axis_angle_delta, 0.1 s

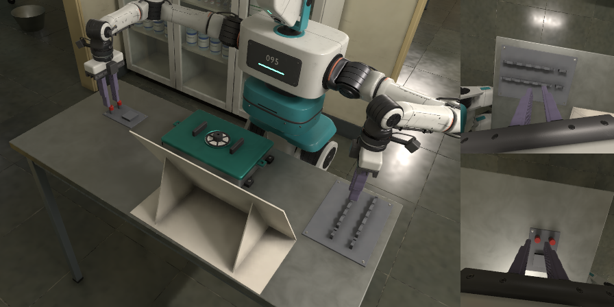R 466 -441 912, 0 0 -100, -99 -11 0, 32. L 339 420 962, 0 0 -100, 91 40 0, 23. Base. Camera 1131 594 1714, -60 -45 -66, -63 77 5

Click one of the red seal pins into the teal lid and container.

right position: 0.0 0.0 -0.3; rotation: -0.21 -0.95 -0.25 0.1
left position: 0.0 0.0 0.0
base: 0.0 0.0 0.0
